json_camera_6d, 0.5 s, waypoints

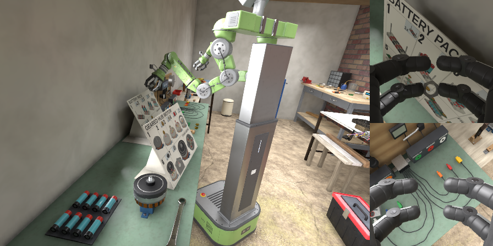R 117 -500 1772, -49 53 69, 72 -21 67, 27, tips 18 -21 131, 18 21 130, -18 21 131, -18 -22 131. L -235 -217 1235, -58 81 -6, -56 -34 75, 5, tips 19 12 129, 18 -8 127, -18 -16 130, -18 15 130. Base. Camera 564, 8 -93 -36
{"right": {"position": [0.117, -0.500, 1.772], "rotation": [-0.499, -0.820, 0.280, 0.716, -0.207, 0.667], "gripper": 0.027, "thumb": [0.018, -0.021, 0.131], "index": [0.018, 0.021, 0.130], "middle": [-0.018, 0.021, 0.131], "ring": [-0.018, -0.022, 0.131]}, "left": {"position": [-0.235, -0.217, 1.235], "rotation": [-0.591, -0.473, -0.653, -0.561, -0.340, 0.755], "gripper": 0.005, "thumb": [0.019, 0.012, 0.129], "index": [0.018, -0.008, 0.127], "middle": [-0.018, -0.016, 0.130], "ring": [-0.018, 0.015, 0.130]}, "base": [0.000, 0.000, 0.000]}

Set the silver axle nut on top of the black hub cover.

{"right": {"position": [0.117, -0.500, 1.772], "rotation": [-0.499, -0.820, 0.281, 0.716, -0.208, 0.666], "gripper": 0.027, "thumb": [0.018, -0.022, 0.131], "index": [0.018, 0.021, 0.130], "middle": [-0.018, 0.021, 0.130], "ring": [-0.018, -0.021, 0.131]}, "left": {"position": [-0.247, -0.172, 1.039], "rotation": [-0.429, -0.407, -0.807, -0.786, -0.272, 0.555], "gripper": 0.005, "thumb": [0.019, 0.012, 0.129], "index": [0.018, -0.008, 0.128], "middle": [-0.018, -0.011, 0.128], "ring": [-0.018, 0.009, 0.128]}, "base": [0.000, 0.000, 0.000]}
